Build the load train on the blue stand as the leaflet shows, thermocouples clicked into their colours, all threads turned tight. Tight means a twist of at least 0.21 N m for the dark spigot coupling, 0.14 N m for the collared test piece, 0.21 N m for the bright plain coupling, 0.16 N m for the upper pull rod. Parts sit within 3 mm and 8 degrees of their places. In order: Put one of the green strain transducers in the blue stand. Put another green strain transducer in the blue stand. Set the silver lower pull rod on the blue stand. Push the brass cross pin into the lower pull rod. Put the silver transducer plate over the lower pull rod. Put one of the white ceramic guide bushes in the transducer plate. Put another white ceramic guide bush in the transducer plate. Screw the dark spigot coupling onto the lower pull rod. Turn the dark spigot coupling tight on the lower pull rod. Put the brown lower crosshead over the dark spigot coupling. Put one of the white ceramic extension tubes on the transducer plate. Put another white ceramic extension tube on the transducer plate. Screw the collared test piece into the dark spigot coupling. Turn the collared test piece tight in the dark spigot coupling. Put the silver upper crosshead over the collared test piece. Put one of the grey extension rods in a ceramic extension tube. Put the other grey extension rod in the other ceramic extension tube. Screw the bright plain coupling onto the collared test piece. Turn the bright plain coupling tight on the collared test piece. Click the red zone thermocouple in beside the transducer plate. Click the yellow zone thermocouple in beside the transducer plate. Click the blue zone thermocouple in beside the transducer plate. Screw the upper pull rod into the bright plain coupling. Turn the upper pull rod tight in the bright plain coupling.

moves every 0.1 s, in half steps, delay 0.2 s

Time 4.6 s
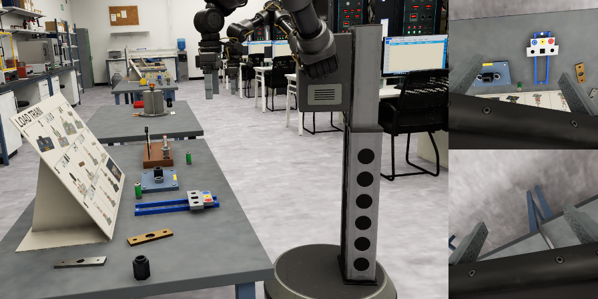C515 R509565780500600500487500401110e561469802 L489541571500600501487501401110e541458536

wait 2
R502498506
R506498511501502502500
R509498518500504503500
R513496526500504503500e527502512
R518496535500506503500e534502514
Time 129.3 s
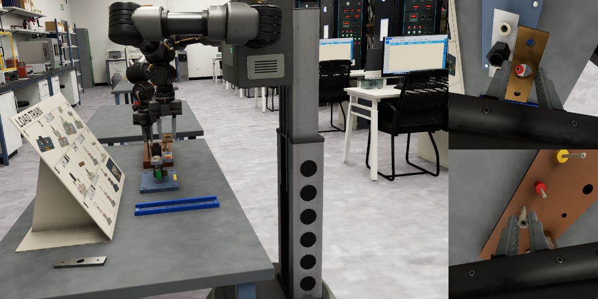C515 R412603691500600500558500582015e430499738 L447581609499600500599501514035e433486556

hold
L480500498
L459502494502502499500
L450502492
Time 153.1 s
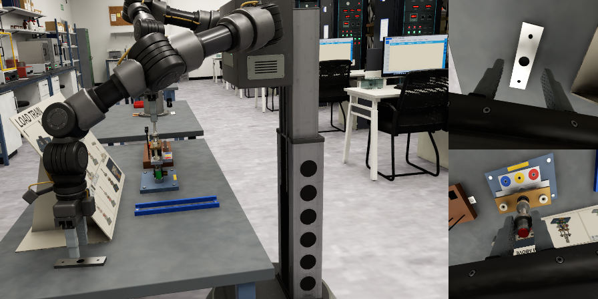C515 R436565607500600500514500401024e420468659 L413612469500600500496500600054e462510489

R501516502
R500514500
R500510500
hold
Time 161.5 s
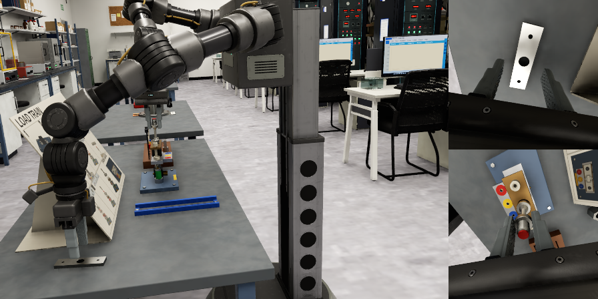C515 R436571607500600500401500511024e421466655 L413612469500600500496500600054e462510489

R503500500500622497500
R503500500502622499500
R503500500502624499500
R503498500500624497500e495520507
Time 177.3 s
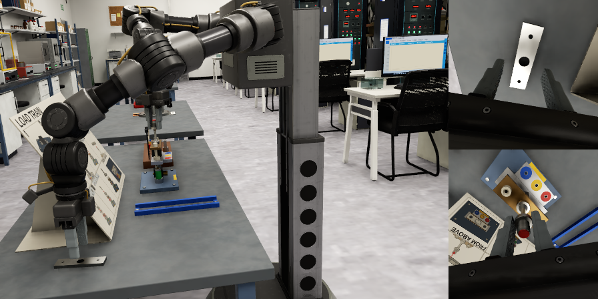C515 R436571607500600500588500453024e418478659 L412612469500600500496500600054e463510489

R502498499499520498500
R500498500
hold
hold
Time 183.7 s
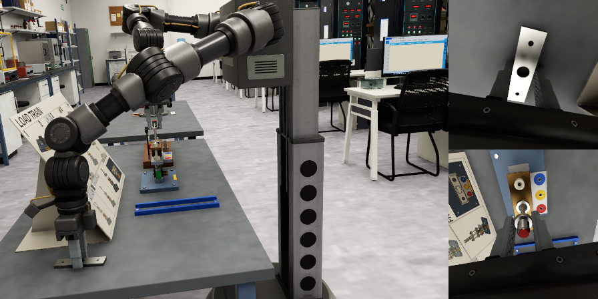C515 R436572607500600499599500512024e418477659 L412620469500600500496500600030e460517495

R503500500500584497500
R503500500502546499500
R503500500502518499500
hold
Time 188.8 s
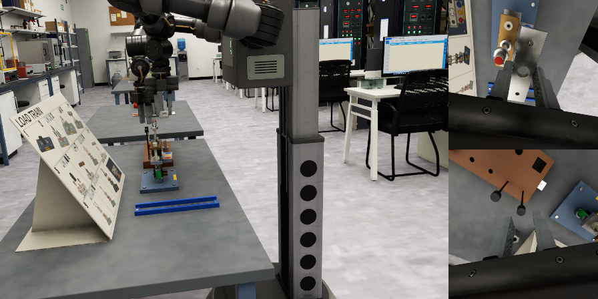C515 R418576658500600500582500442028e418477711 L446560609500600500599500511030e437464554

hold
hold
L500500500
hold
R500500500
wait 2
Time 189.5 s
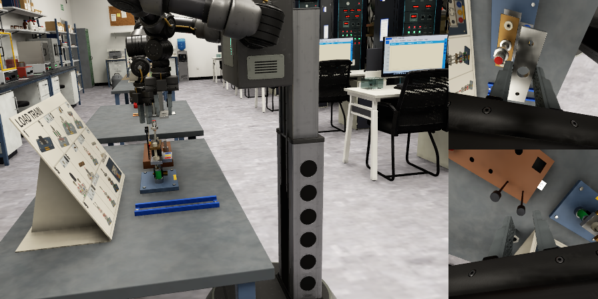C515 R418576658500600500582500442028e418477711 L446560609500600500599500512030e437464554

R500506503 L482500497
R499514506 L464502493502498499500
R498522504 L456504489
R498528501 L458504493
R500528500 L473508496500500500500
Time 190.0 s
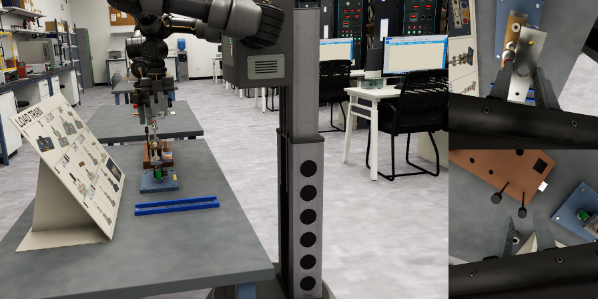C515 R418578659500600500582500442028e418478711 L441560608501600500599499512030e437464552

R501526502 L492512499
R501518502 L500516500
R502510499 L503516500
R502506499 L502510499
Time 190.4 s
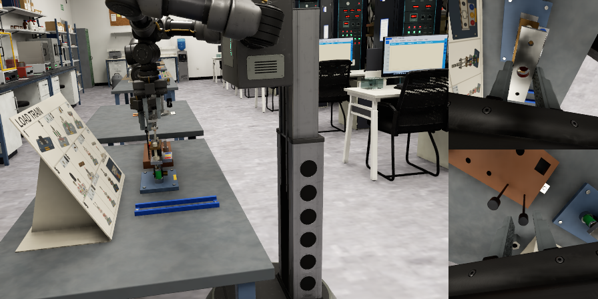C515 R418583659500600500582500442028e417483711 L436563607501600501599499512030e436466551

hold
R500500500 L500500500
R500498500500500500472
hold
hold
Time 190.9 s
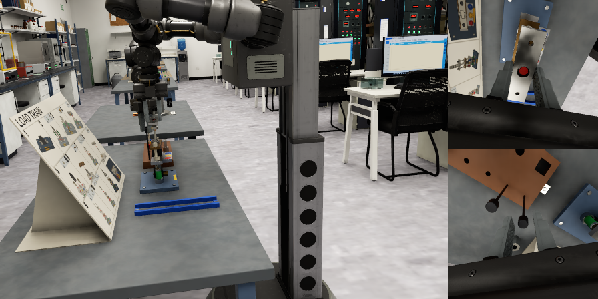C515 R418585659500600500582500442028e417484711 L436565607501600501599499512030e436468551

hold
hold
hold
hold
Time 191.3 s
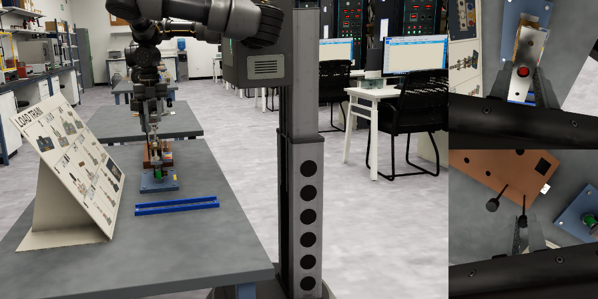C515 R418584659500600500582500442013e417484711 L436565607501600501599499512030e436468551

hold
L502510499
L502522499
L501524502
L500516500
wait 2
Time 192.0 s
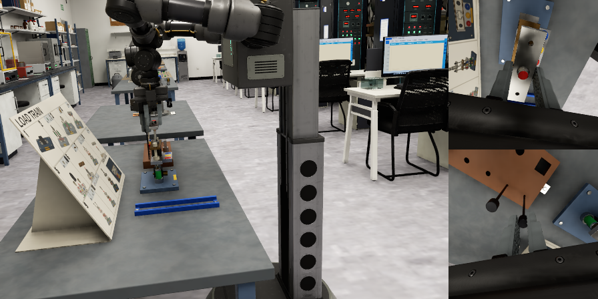C515 R418584659500600500582500442013e417484711 L436568607501600501599499512030e435471552

L502504499499500498512
hold
hold
hold
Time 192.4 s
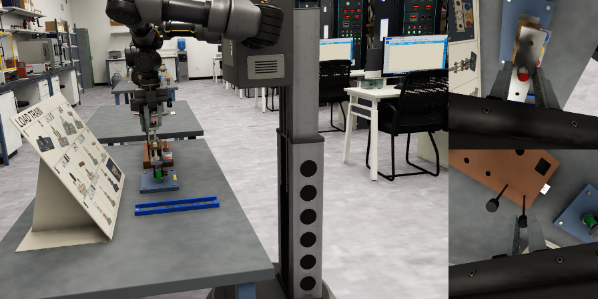C515 R418584659500600500582500442013e417484711 L436569607501600500599499512030e435472552

L500486500
L500462500
R500490500 L497448487
R500474500 L493452462
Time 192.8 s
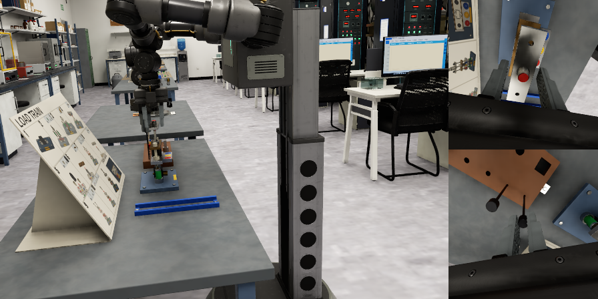C515 R418584659500600500582500442013e417484711 L436569607502600500599498512042e435471552

R500450497 L486464432e516468428
R497426493500496500500 L481478403e523472410
R492412478500492500500 L478490387
R483408457500488500500 L477496385501500502500
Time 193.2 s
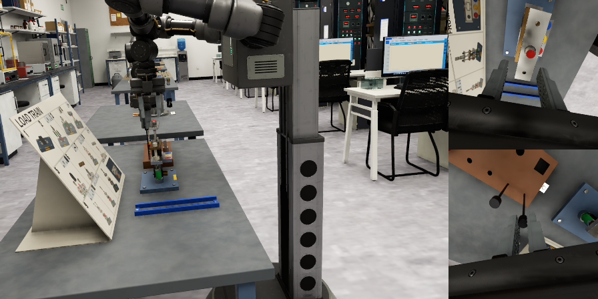C515 R418579659500600500582500442013e418480712 L435559600501600500599499512042e437464544

R480412437502484499500 L477500388
R480418424502482499500 L477504385
R486426419502480499500 L477508385
R492430414500480500500e507442420 L477512385
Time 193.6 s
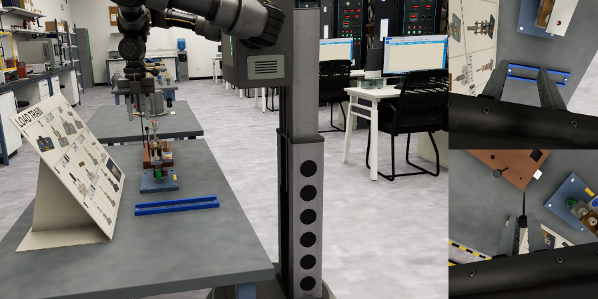C515 R415563653500600500585500448013e419467707 L430558580501600501599499512042e444462522

R503434411500478500500e518430414 L478514392
R511434409500478500500e524432412 L481520400498500501500
R520436410500478500500e525446416 L484524416
R528442411500478500500 L488528440
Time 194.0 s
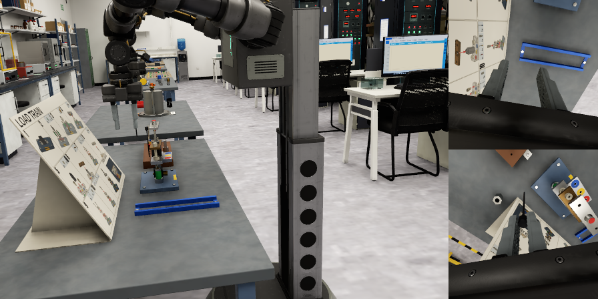C515 R413548636500600501592500460013e421455690 L425560556501600501599499512042e452465504

R539448412500478500500 L491524466
R549452414500480500500 L496512488
R557458421500482500500
R563468431500484500500
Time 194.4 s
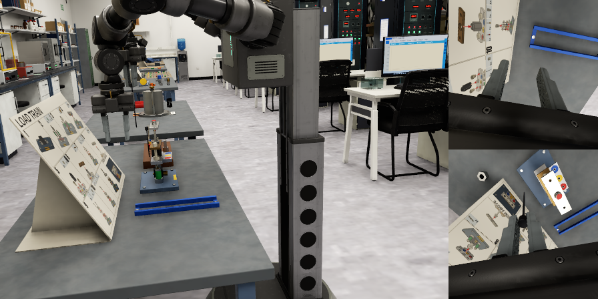C515 R419534614500600501597500478013e426445673 L422566540500600501599499512042e457469497

R559482445500488500500e526484449
R548498461499492498500e518492462
R531508478499496498500
R514506492
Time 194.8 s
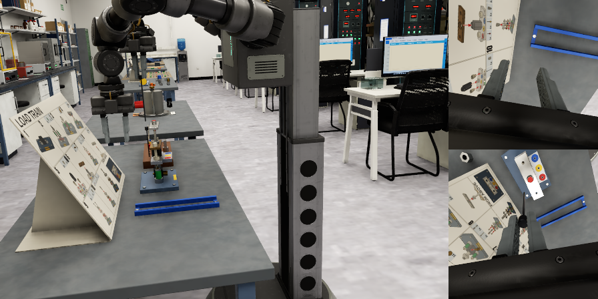C515 R431527600500600502599500489013e432441659 L422566539500600500599500512042e457469497

hold
hold
hold
R508502501501500502500 L502500499
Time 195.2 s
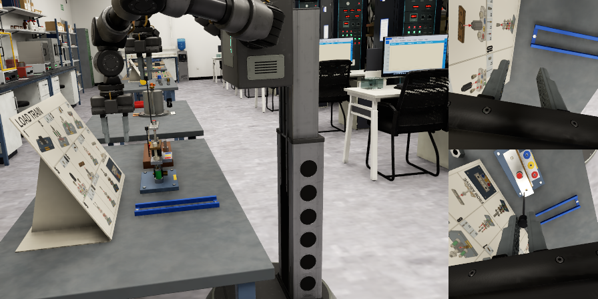C515 R435528597500600501600500491013e433441656 L421566540500600500599500512042e457469497

R516506500501500504500
R514508502
R506512501
R501514502
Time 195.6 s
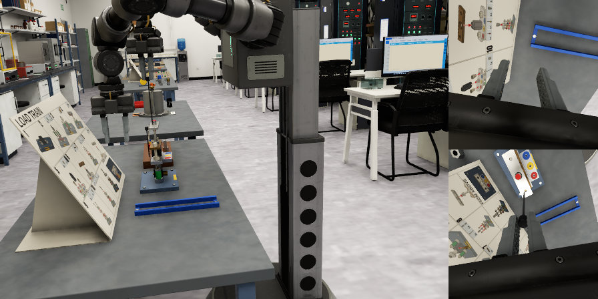C515 R436529597499600502600501491013e433441655 L422566539500600500599500512042e457469497

R498516501
R498516501
R500514500
hold
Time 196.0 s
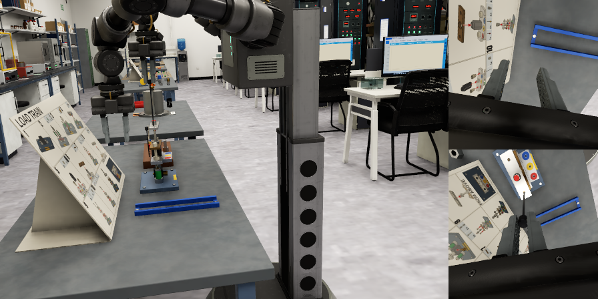C515 R437531597499600502600502491013e432442655 L422566539500600500599500512042e457469497

hold
R501500502
hold
hold
R500520500
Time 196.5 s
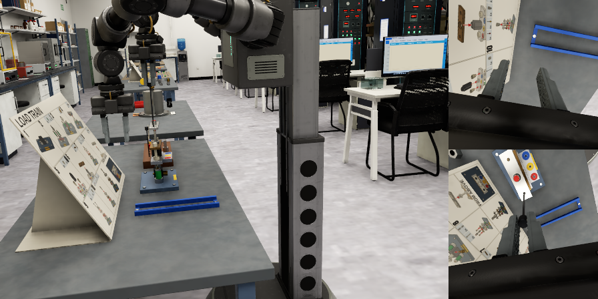C515 R437533597499600502600502491013e432444654 L422566539500600500599500512042e457469497

R500540500
R500552500
R497550500
R498538501
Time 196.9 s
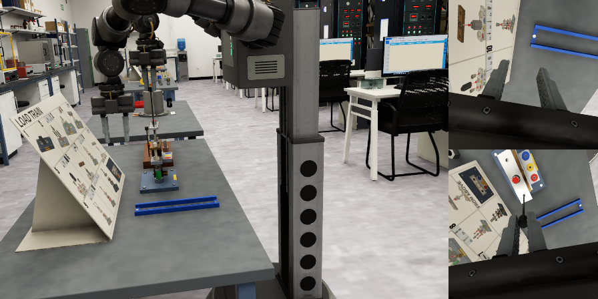C515 R437537597499600502600501491013e430446654 L422566539500600500599500512042e457469497

R500524500
R503514500
R503508500
R500504500
